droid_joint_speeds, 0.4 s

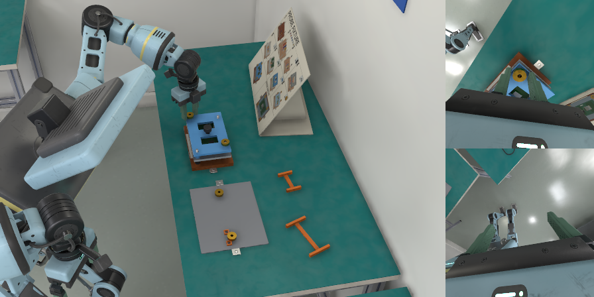R joints 29 131 37 121 142 -91 46, 328 -281 347, 0 0 -100, 0 -100 0, 110. L joints 83 121 -68 122 100 -71 150, 254 565 87, 0 0 -100, 55 84 0, 36. Torso joints 362. Base. Camera 785 -789 1337, -21 68 -70, 96 29 0

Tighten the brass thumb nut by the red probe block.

[0.00, 0.00, 0.00, 0.00, 0.00, 0.00, 0.00, 0.00, 0.00, 0.00, 0.00, 0.00, 0.00, 0.00, -0.12, 1.00, 0.000, 0.000, 0.000, 0.000]
